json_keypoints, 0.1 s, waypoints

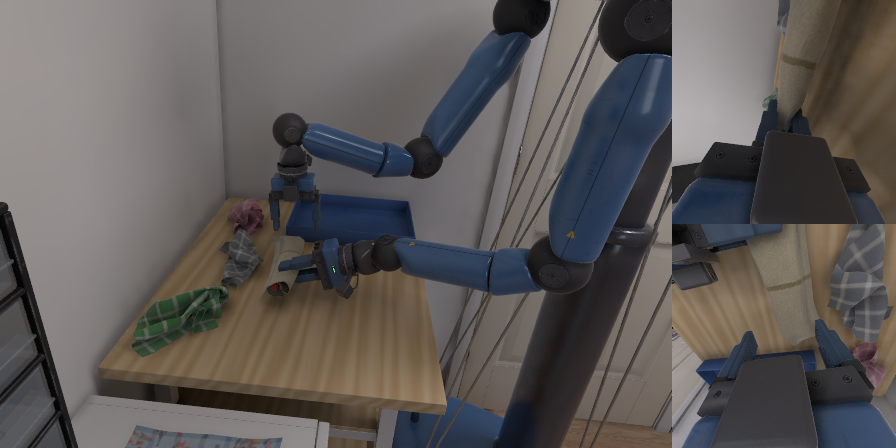R 539 -108 116, -9 1 -100, 99 -9 -9, 84. L 549 16 62, 95 -8 -31, -31 3 -95, 20. Base. Camera 480 828 583, -3 -90 -44, -100 0 6
{"right": {"points": [549.6, -109.5, 235.0, 487.4, -103.3, 120.1, 590.8, -113.2, 110.9]}, "left": {"points": [435.9, 25.5, 99.9, 543.1, 16.2, 43.3, 555.7, 15.0, 81.6]}, "base": [0.0, 0.0, 0.000]}

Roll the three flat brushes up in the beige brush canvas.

{"right": {"points": [558.5, -109.0, 215.1, 493.4, -103.0, 99.9, 604.8, -113.6, 91.1]}, "left": {"points": [436.8, 25.6, 101.8, 544.0, 16.6, 45.2, 556.2, 15.5, 81.6]}, "base": [-0.1, 0.0, 0.000]}
